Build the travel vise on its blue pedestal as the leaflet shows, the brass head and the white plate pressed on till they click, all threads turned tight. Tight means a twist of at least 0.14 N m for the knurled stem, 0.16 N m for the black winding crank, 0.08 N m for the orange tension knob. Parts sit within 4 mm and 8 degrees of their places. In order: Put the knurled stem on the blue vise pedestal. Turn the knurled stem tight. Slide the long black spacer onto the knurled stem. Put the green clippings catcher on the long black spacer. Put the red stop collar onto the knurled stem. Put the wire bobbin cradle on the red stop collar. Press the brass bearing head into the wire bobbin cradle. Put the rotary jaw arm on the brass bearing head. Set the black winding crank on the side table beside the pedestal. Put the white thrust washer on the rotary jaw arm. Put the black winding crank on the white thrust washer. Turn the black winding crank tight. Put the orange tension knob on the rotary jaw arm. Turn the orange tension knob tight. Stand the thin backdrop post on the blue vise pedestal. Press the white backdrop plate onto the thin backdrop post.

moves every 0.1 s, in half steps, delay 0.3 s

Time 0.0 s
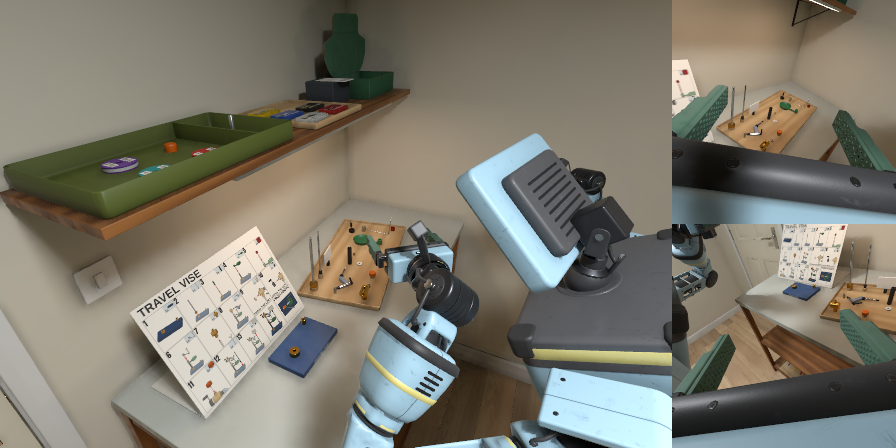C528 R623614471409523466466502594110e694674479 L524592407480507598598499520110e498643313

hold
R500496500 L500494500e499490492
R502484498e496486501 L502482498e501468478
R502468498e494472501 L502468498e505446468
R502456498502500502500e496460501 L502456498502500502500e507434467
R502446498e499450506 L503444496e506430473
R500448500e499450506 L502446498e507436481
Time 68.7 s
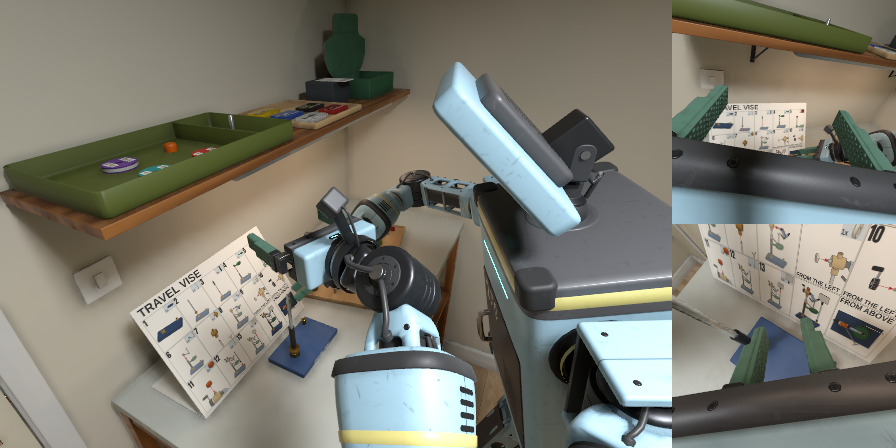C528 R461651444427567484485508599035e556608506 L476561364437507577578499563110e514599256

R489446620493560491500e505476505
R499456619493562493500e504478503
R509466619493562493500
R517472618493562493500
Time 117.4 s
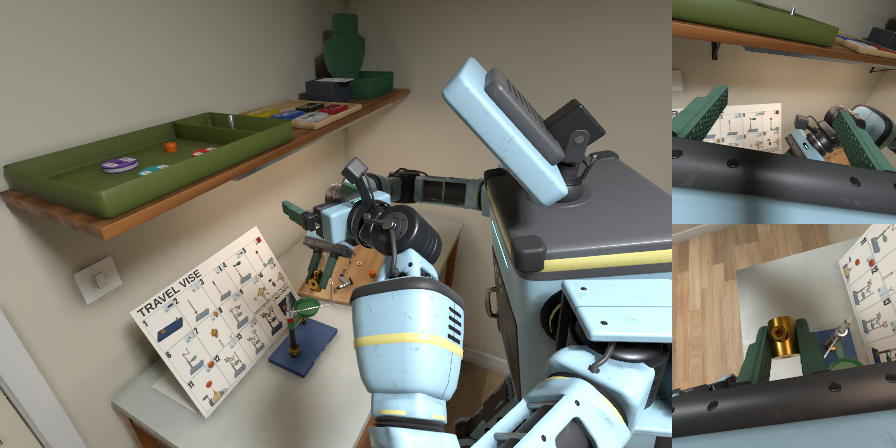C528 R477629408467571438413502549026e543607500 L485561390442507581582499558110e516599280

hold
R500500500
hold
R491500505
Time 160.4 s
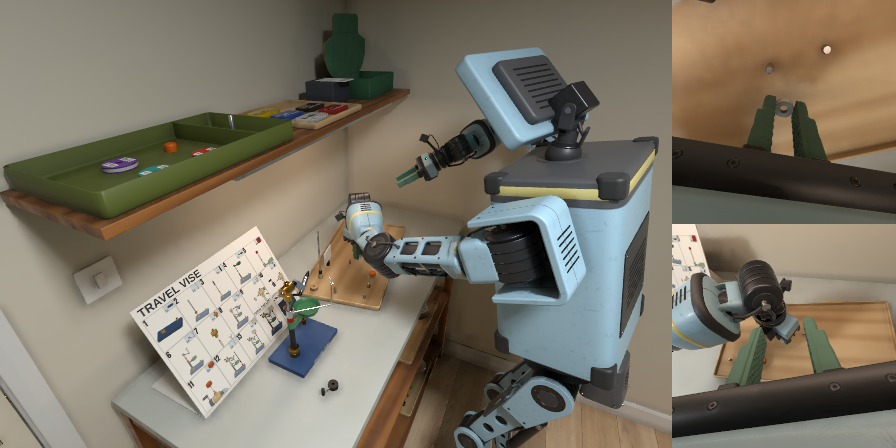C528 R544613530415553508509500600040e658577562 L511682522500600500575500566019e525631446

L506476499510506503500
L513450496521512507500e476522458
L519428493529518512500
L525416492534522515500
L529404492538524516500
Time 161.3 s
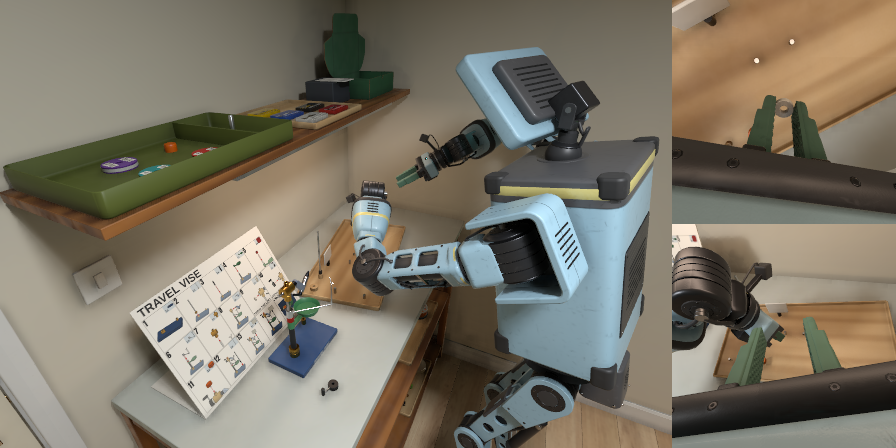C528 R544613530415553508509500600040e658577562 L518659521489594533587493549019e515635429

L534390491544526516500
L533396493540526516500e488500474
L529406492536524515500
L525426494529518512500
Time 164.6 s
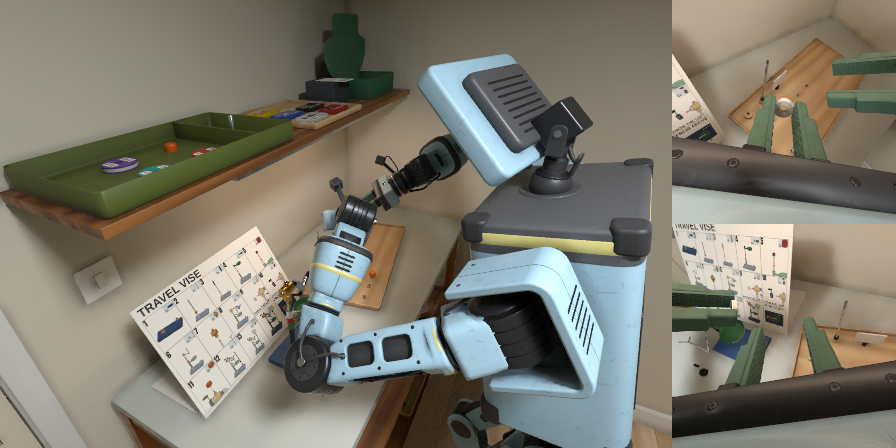C528 R501614472415553496495500600040e609577520 L491613457481553583597500523019e482633355

B495536514
B495535513
B495534513
B496532513
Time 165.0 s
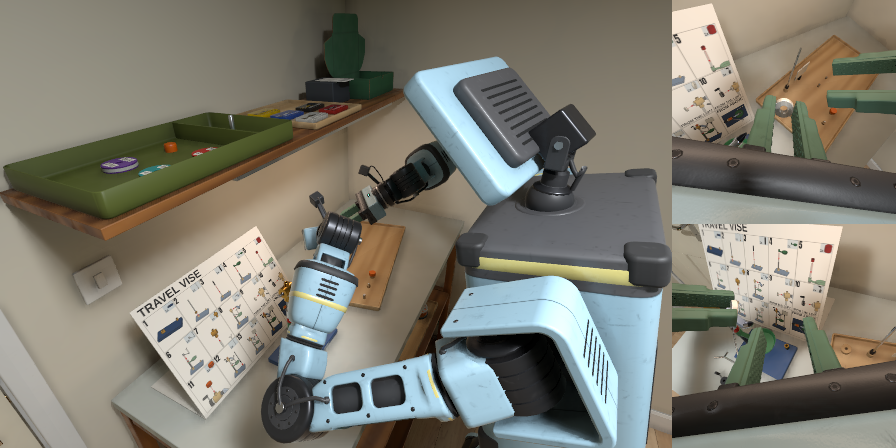C528 R489613452415553492490500600040e595577506 L480613438477553582596500527019e475633335

B496529512
B496527511
B496525510
B497523509
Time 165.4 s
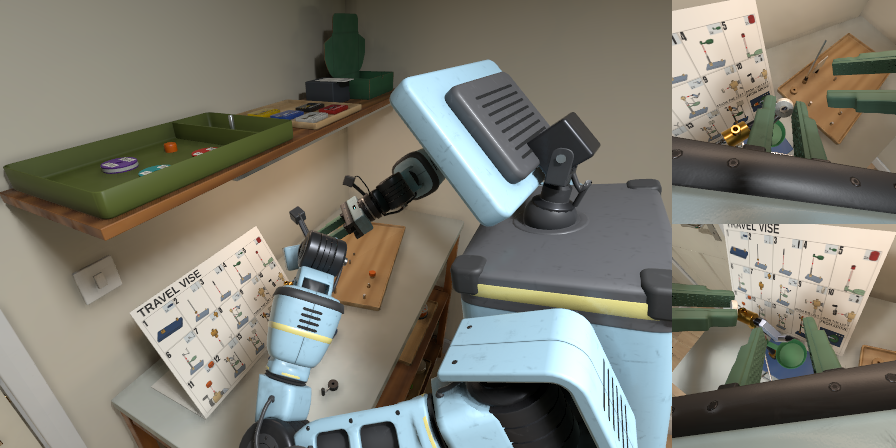C528 R480613435416553489486499599040e584577493 L471613420474553581595500531019e471633317

B497520508
B498517507
B498514505
B499511504
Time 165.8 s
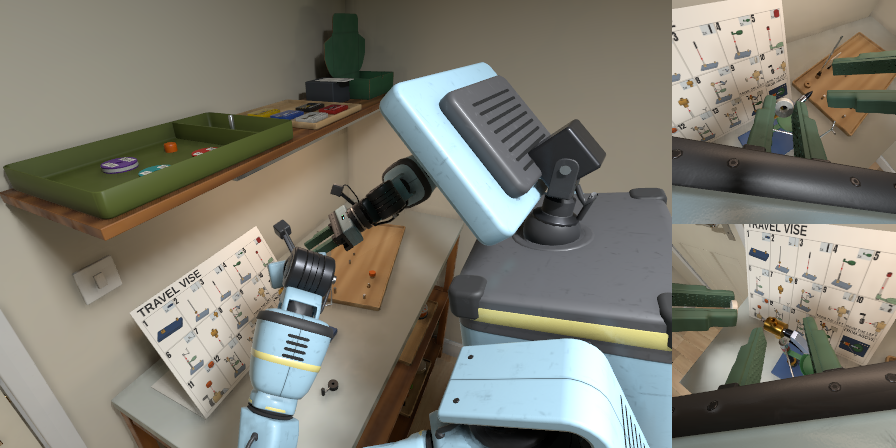C528 R474613423416553486483499599040e576577484 L465613407472553580594500533019e468633305

B499508503
B499504502
hold
hold
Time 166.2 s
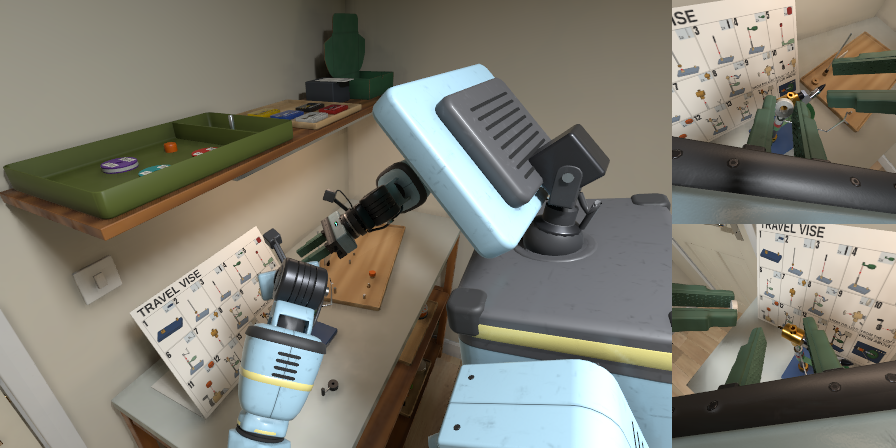C528 R471613417416553485482499598040e572577479 L463613401471553580594500535019e467633299

hold
hold
hold
hold
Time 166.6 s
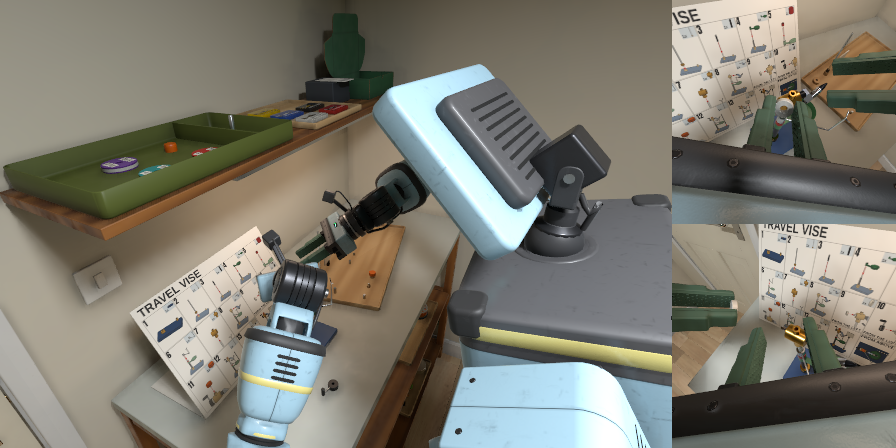C528 R471613417416553485482500598040e572577479 L463613401470553580594500535019e467633298

hold
R497506504507492491497 L495514503509514495500
R495512505515482480500 L491530507520530489500
R493514507520474473500 L487540506529540484500
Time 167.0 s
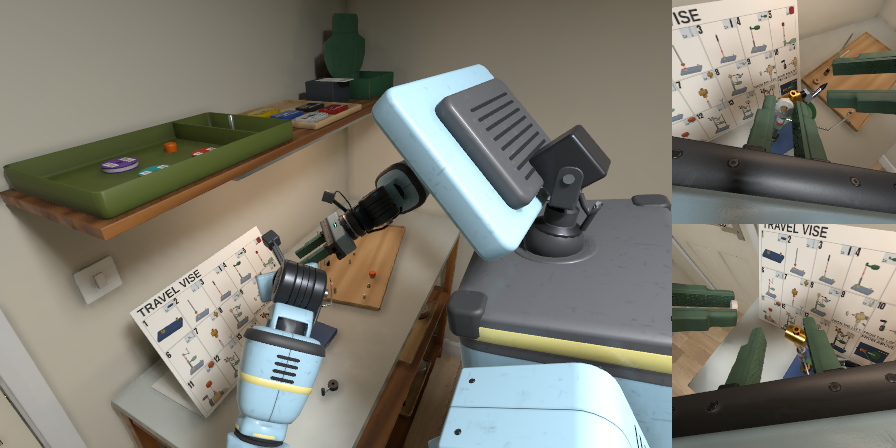C528 R471613417416553485482500598040e572577479 L463613401470553580594500535019e467633298

R492516511523470467500 L485542506533544482500
R494516513525468465500 L483544506533546482500
R496518514525468465500 L481544505533544482500e530542500
R496518514525468465500 L481542503533544482500e532546533
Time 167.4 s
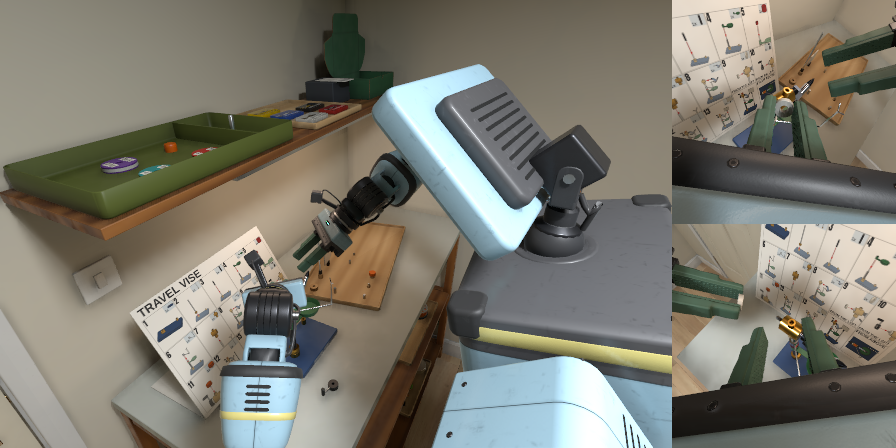C528 R469617419432570480464491593037e569569475 L460621403500538592599486506019e472642288

R496518514525466463500 L484542502533546481500e528540557
R496516516527464464500 L486534500531542484500
R495516518527466464500 L490526501524532489500
R495514518527466464500 L494514499515518494500
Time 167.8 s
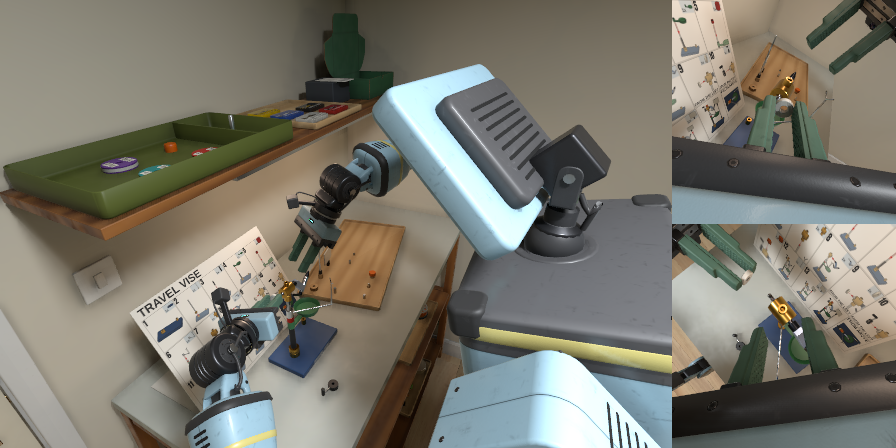C528 R469621422459589481439488579037e560567468 L456631403536512593591475468019e478651293

R497514518525468465500
R498510514522474471500
R498508512517480478500 L502500500
R499504508510488487500
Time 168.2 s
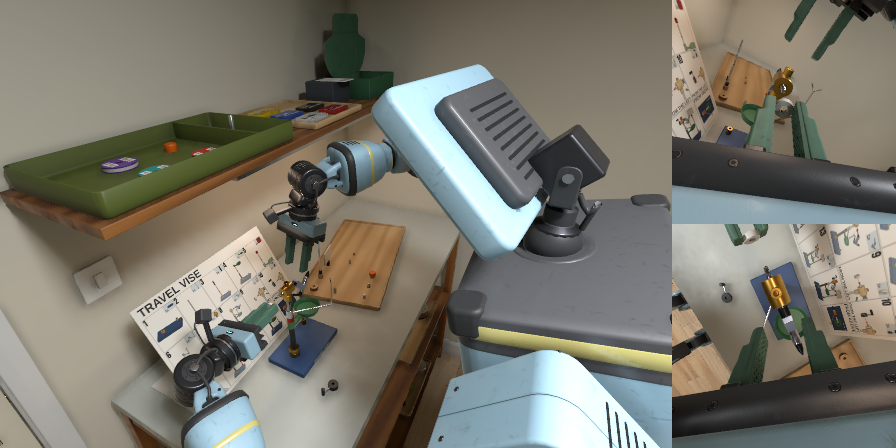C528 R468624425488599493419495558037e546567457 L454634403550499587584475451019e479652301

hold
hold
hold
R500528502500500500500
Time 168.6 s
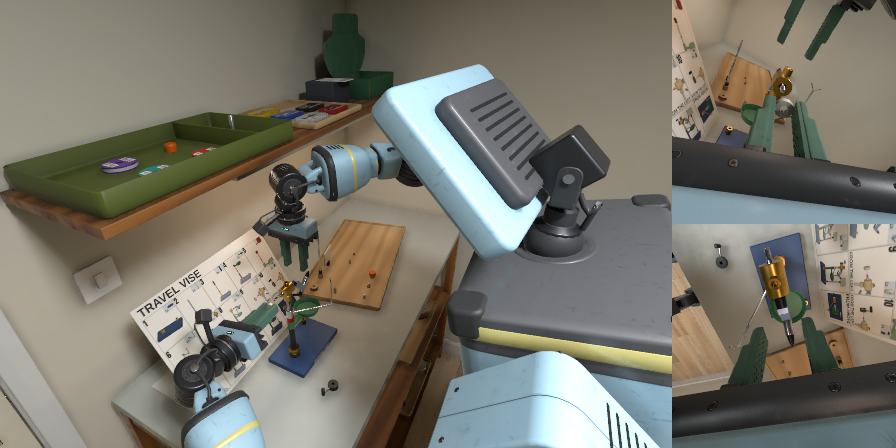C528 R468625427500600500413500550037e541568451 L455634403550499587584475452019e480652301

R499552504500498500500
R499558504
R499546504498498500500
R502542500
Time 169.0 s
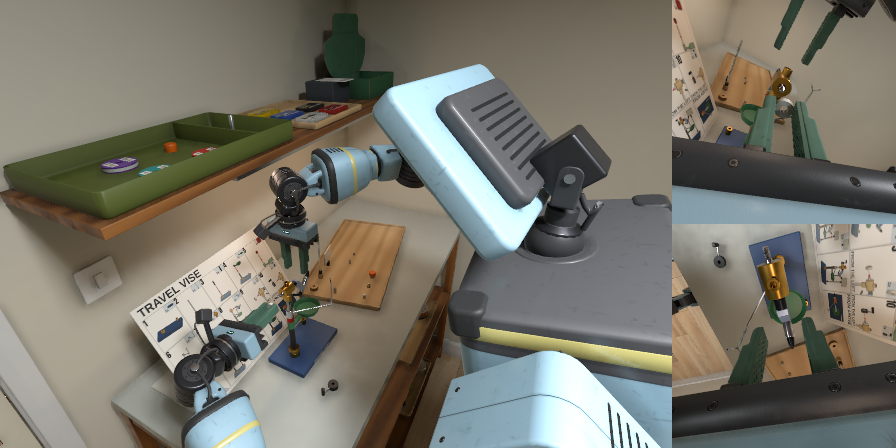C528 R468630427500600500413500549037e541571452 L455634403550499587584475452019e480652301

R502538500 L500500500
R500524500
hold
hold
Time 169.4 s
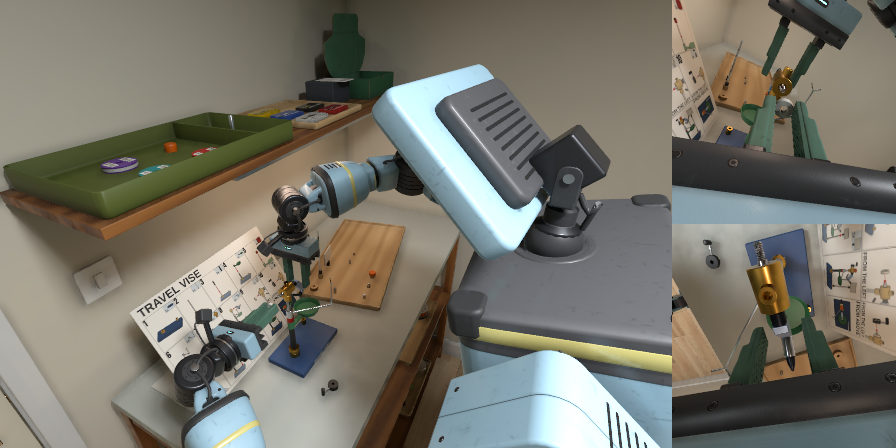C528 R468640428500600499412500548037e540576454 L455634403550499587584475452019e480652301

R500500500500500500463
R500500500
hold
hold
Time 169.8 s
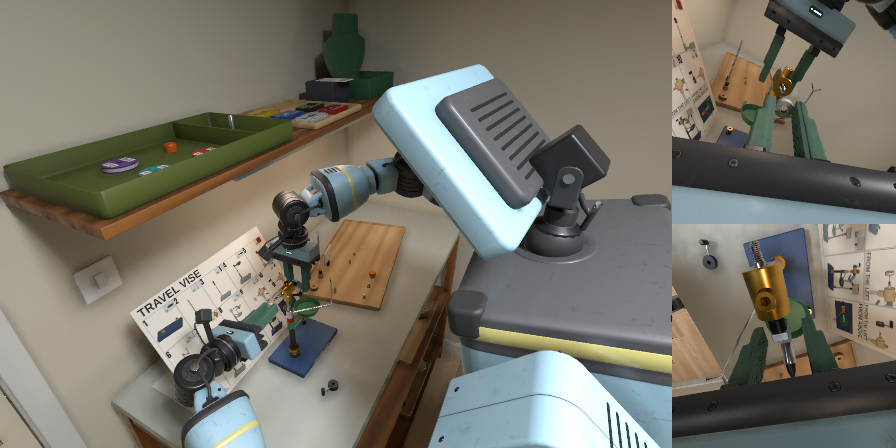C528 R468641428500600500412500548033e540576454 L455634403550499587584475452019e479652301

hold
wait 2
R500498498504500499500
R498496498509500495500
R498494498509500495500
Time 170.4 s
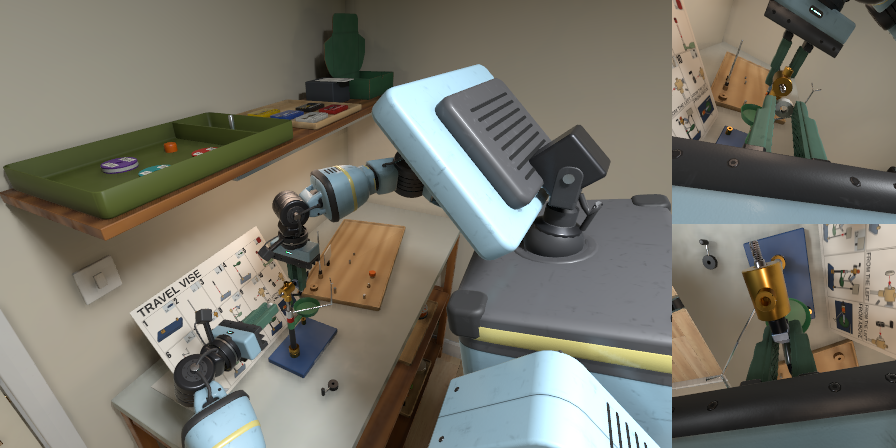C528 R468641428500600500412500548013e540576454 L455634403550499587584475452019e480652301

R498494498507500495500
R498496498505500497500
hold
hold
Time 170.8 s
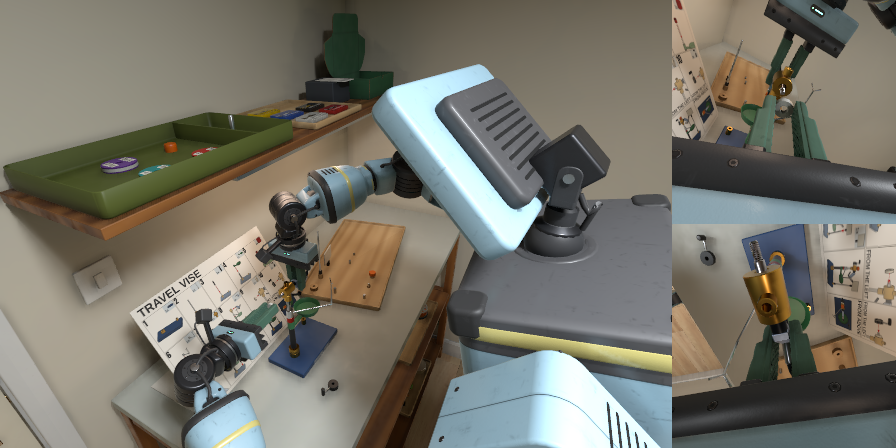C528 R468640427503600505412500548013e538575450 L455634403550499587584475452019e479652301

L506498517500498500500
L511496534500496500500
R500500500 L510496526
L503500508
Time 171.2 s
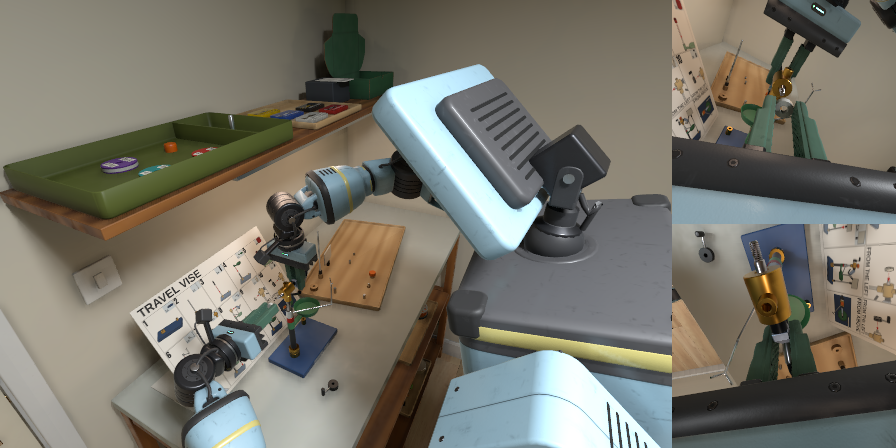C528 R467640427504600506412501548013e537575450 L455634404549499587584475452019e480652301

hold
hold
L502500502
L503500505
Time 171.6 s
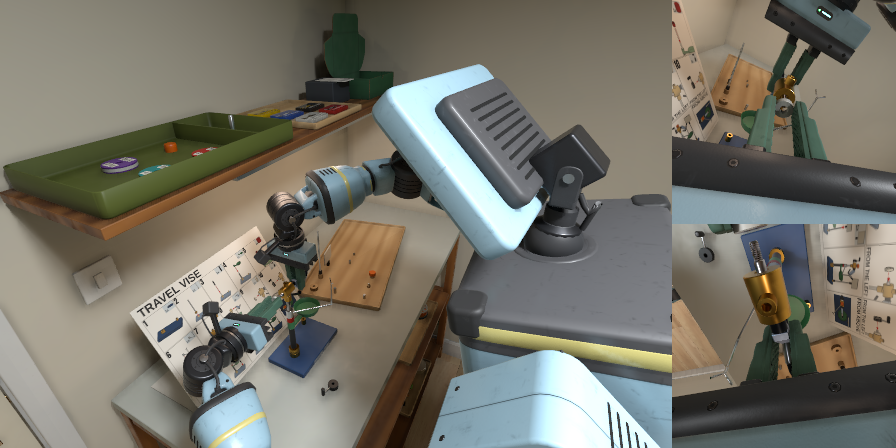C528 R467640427504600506412501548013e537575450 L456634408548499588585475453019e480652303

L506500511
L510500518
L511500520
L508500517
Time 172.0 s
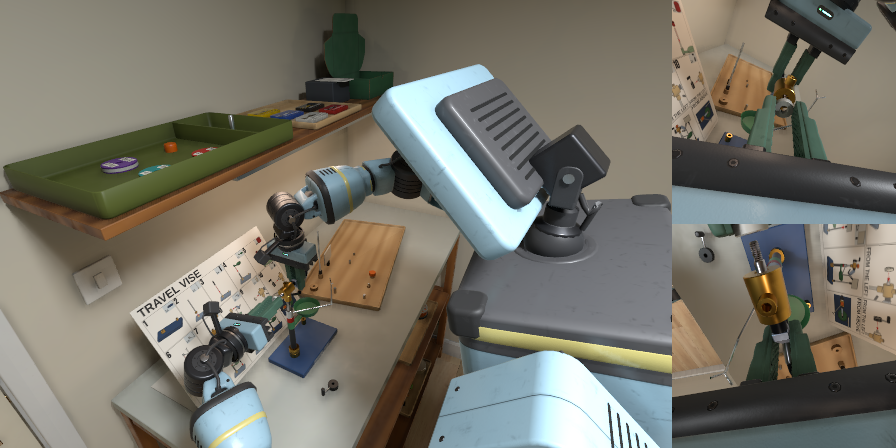C528 R467640427504600506412501548013e537575450 L457634409548499588585475453019e480652304

L505500509
hold
hold
L500500500500500500513
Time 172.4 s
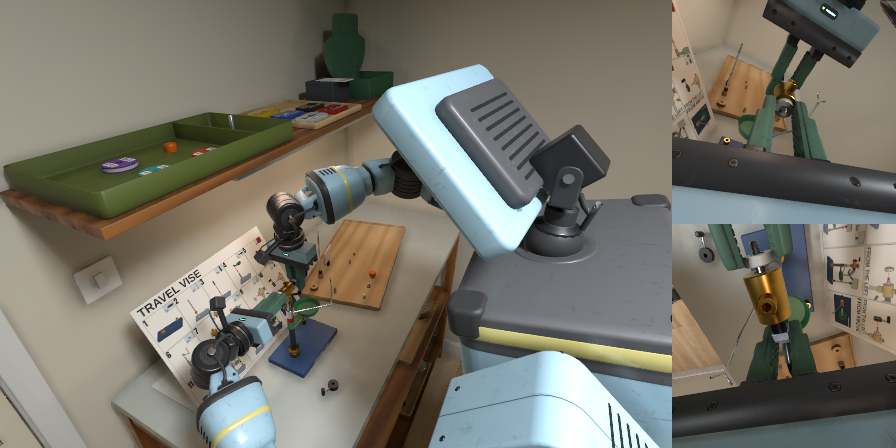C528 R467640427504600506413501548013e537575450 L459634413548499588585475453019e481652306

hold
hold
hold
L499500496
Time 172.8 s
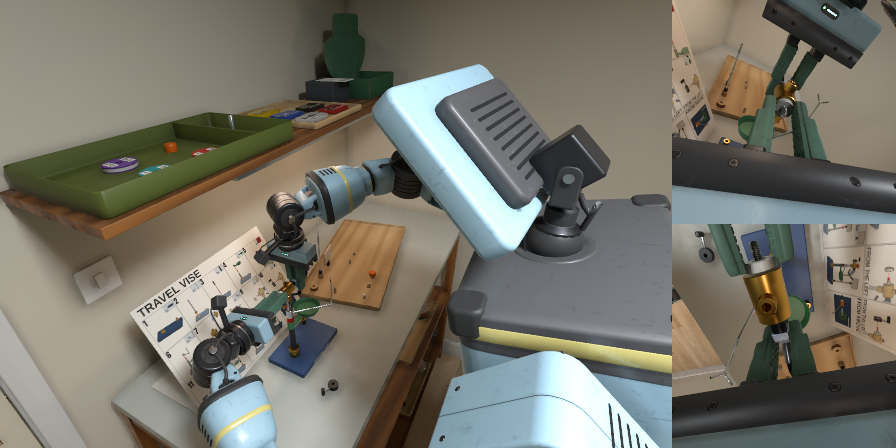C528 R467640427504600506412501548013e537575450 L459634413548499588585475453031e481652306

L485500476
L477504452498500502504
L489522448483500508500
L510540457467500518500
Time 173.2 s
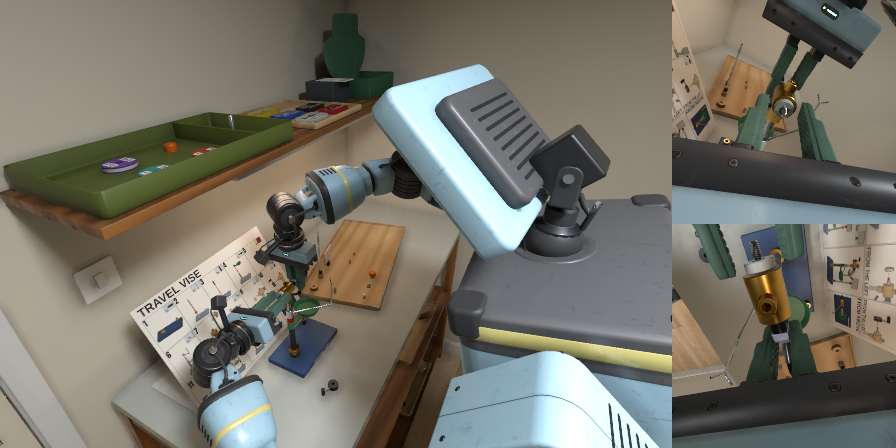C528 R467640427504600506412501548013e537575450 L459634412548499588585475453032e480652305

L530552474456500524500
L540558488450500527500
L544558492450500527500
L544558492450500527500
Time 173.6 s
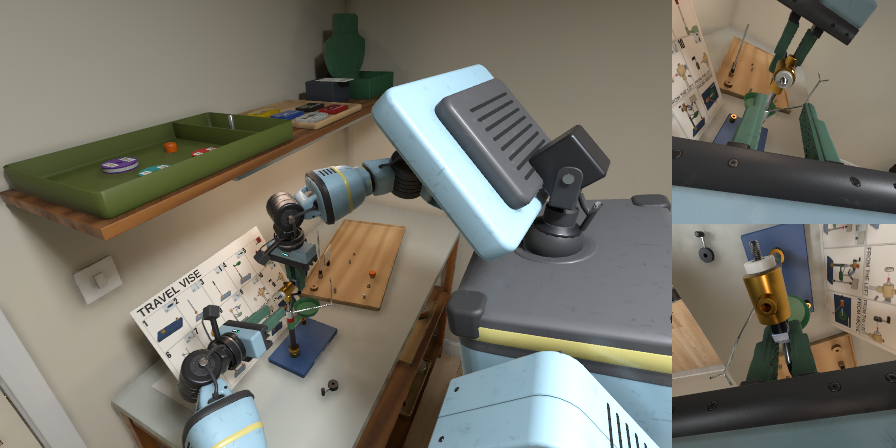C528 R467640427504600506412501548013e537575450 L458640402547518586587475458036e477649294

L544558490448500527500
L542556490448500527500
L542554488450500527500e485476536
L542552488450500527500
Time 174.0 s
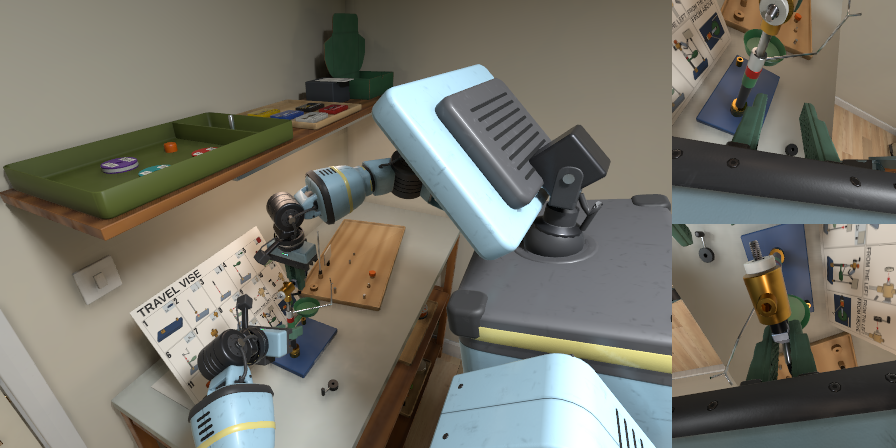C528 R467640427504600506412501548013e537575450 L468653400539558571592479467036e471642292

L542552488450500527500
L540550488450500527500
L540546486450502527500
L536540487454502524500
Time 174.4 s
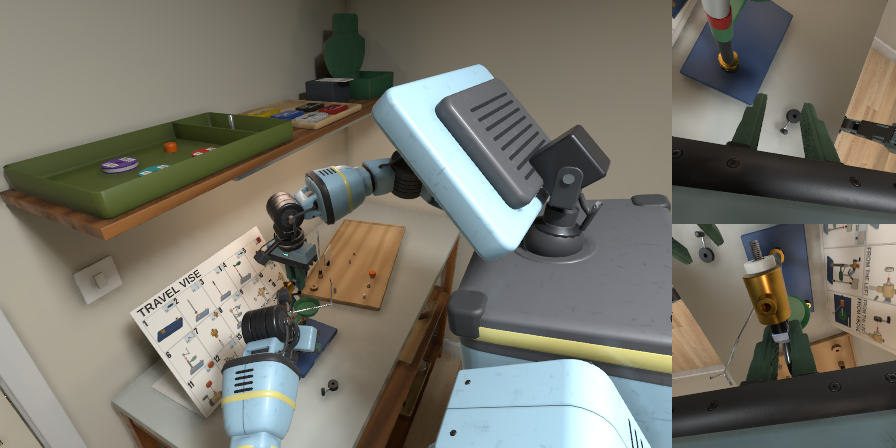C528 R467640427504600506412501548013e537575450 L477665398523588543596487474036e469637301

L528532490465500519500
L519522493476500515500
L511510495487500508500
hold
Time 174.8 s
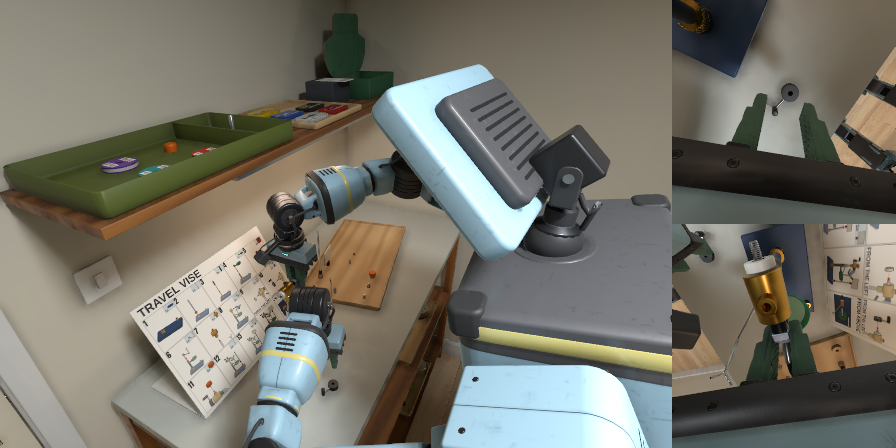C528 R467640427504600506412501548013e537575450 L485675395505599509597497476036e470633316

L500500500
hold
L500504500
L502526500498500500500
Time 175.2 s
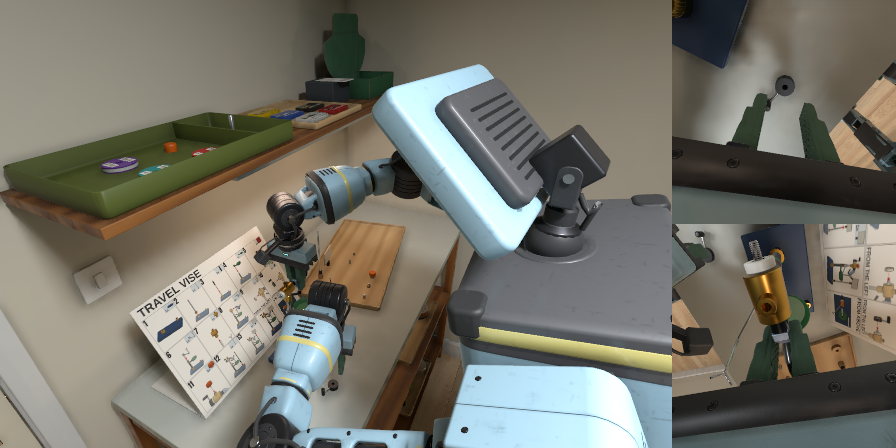C528 R467640427504600506412501548013e537575450 L487677394500600501597500477036e471633319

L502546500
L502550502
L502546502
L502540500
L500534498
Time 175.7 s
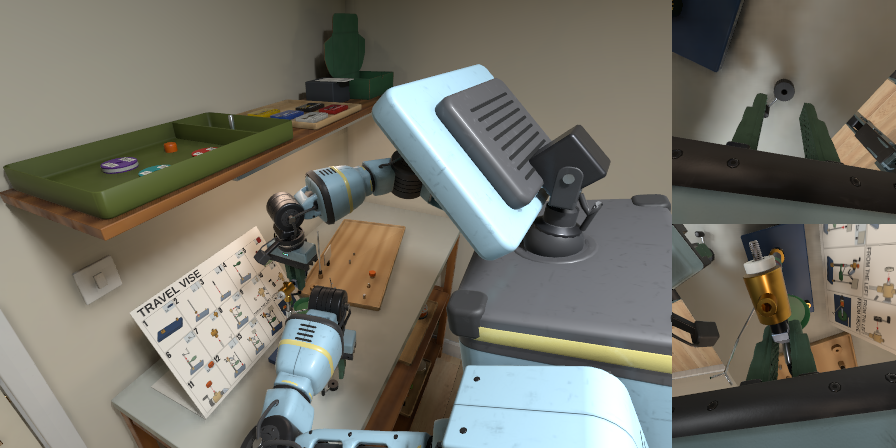C528 R467640427504600506412501548013e537575450 L487684394500600499597500477036e472636319

L500520500
L500508500
hold
L500500500500500498500
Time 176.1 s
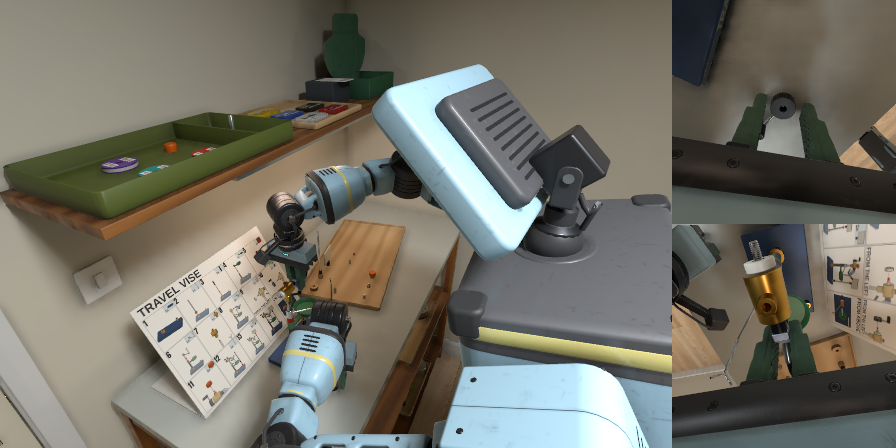C528 R467640427504600506412501548013e537575450 L487692394500600499597500477036e474639319

L500498500500500498464
hold
hold
hold
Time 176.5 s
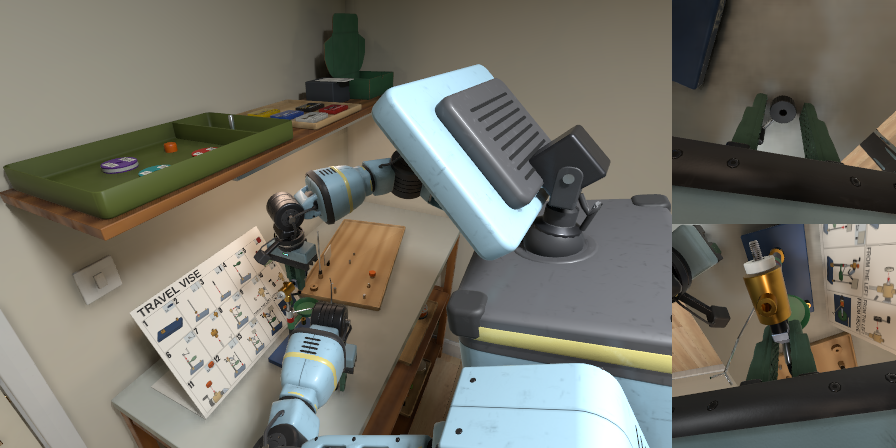C528 R467640427504600506412501548013e537575450 L488692395501600500597499477036e474639318

hold
hold
L500482500
L500464500
L498458500
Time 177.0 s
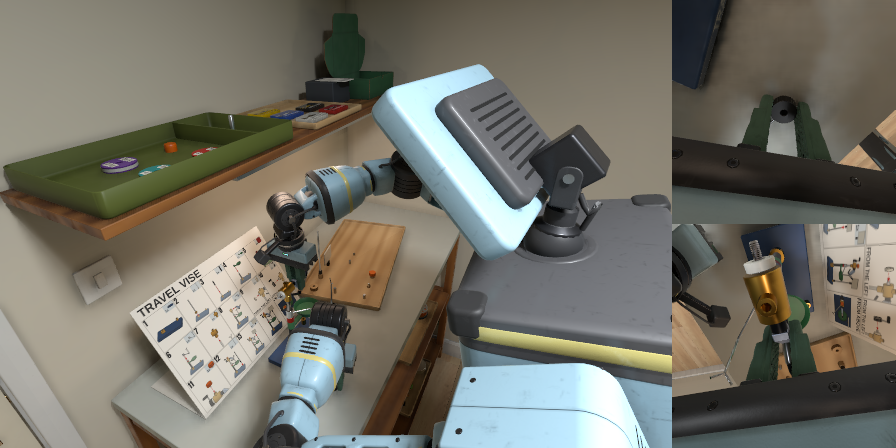C528 R467640427504600506412501548013e537575450 L488692394501600500597499477024e474639318

L500466500
L500480500
hold
hold
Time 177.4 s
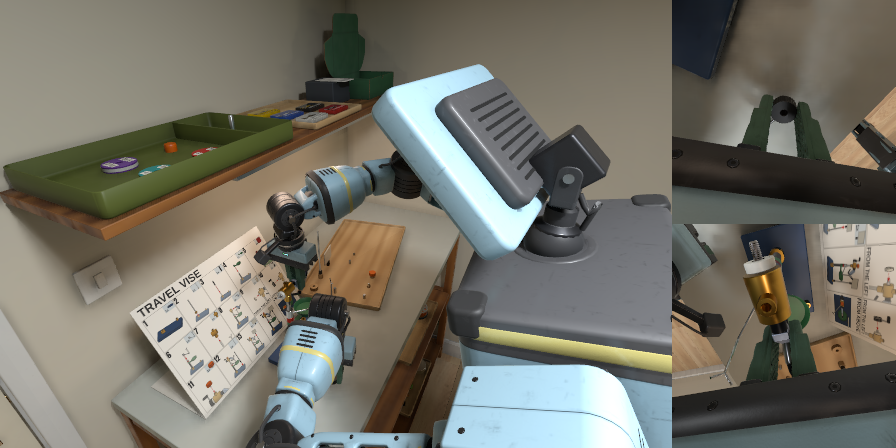C528 R467640427504600506412501548013e537575450 L487684394501600500597499477024e472636319

hold
L489486505515502496500
L478470509530504488500
L466456511543506482500
L460446514551508479500
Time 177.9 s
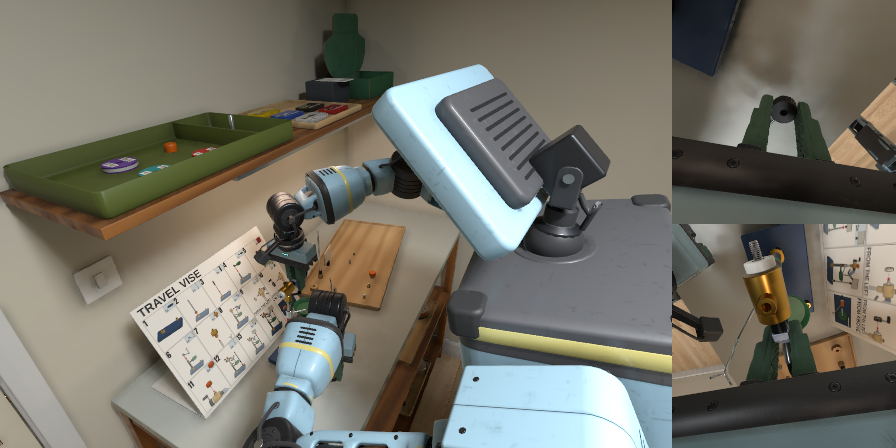C528 R467640427504600506412501548013e537575450 L487683395501600501597499476024e471635317

L459442516555508480500e499518421
L459440516555508480500
L458438514556508478500
L456436514556506478500
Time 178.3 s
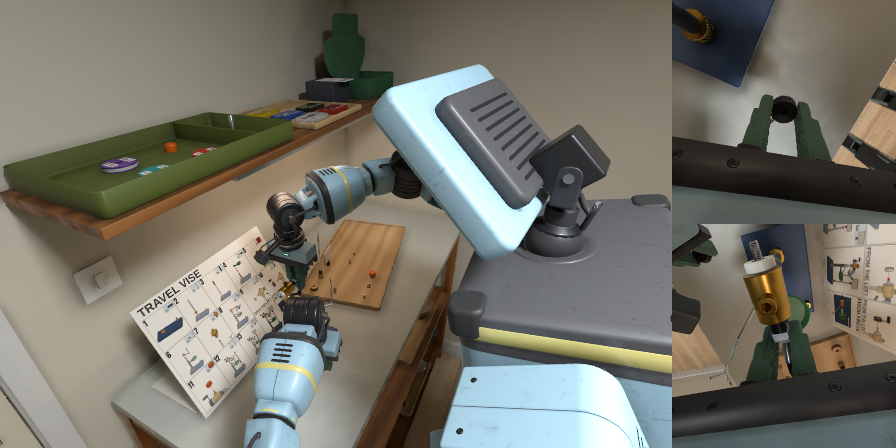C528 R467640427504600506412501548013e537575450 L479673398515593534595495471024e469637301

L458436514556506478500
L456434512556508478500
L456432510556508478500
L456432510556506478500
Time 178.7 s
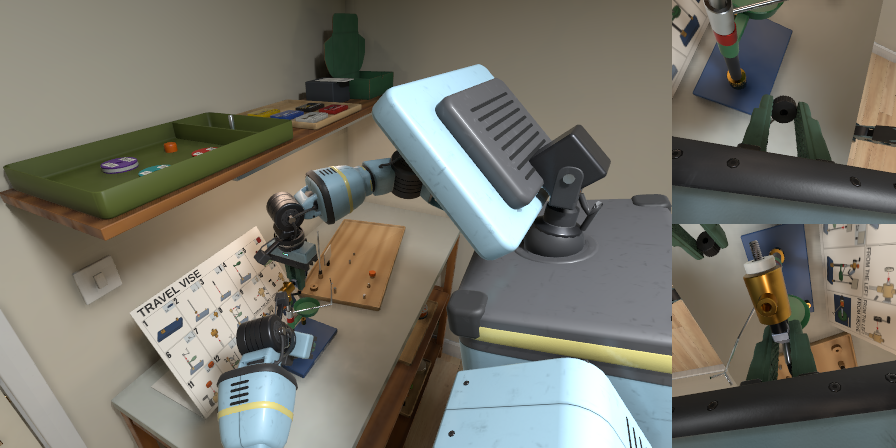C528 R467640427504600506412501548013e537575450 L470659401531568567593494463024e471641290

L458434508556506478500
L461440506551508481500
L469452504540506486500
L479466503528504488500
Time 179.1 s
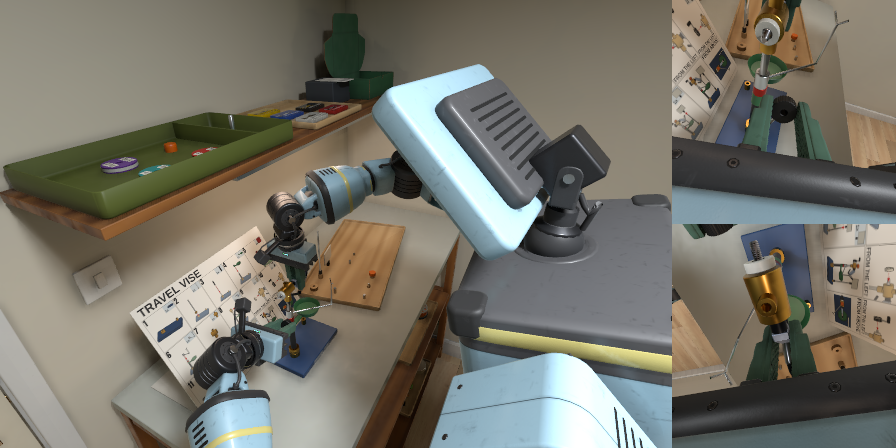C528 R467640427504600506412501548013e537575450 L460644403543528586590496456024e476648292

L490482501515502494500
hold
L500500500
hold
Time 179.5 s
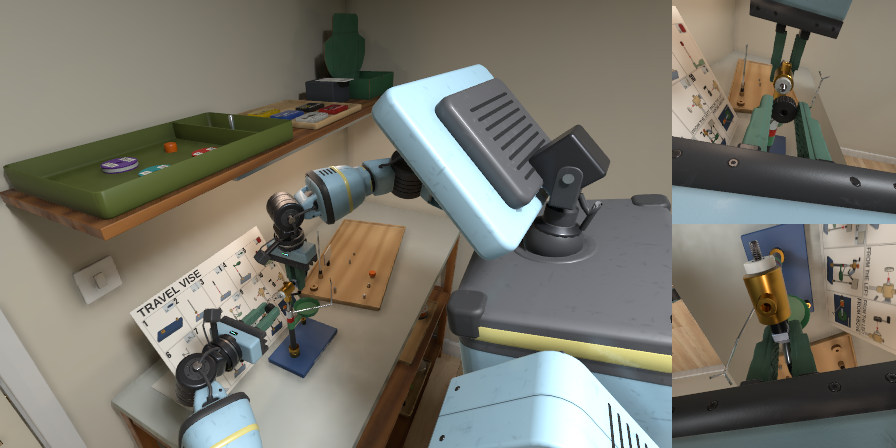C528 R467640427504600506412501548013e537575450 L454634403548500588588499452024e478650298

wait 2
L511500520
L519500535
L514500526
L505500507
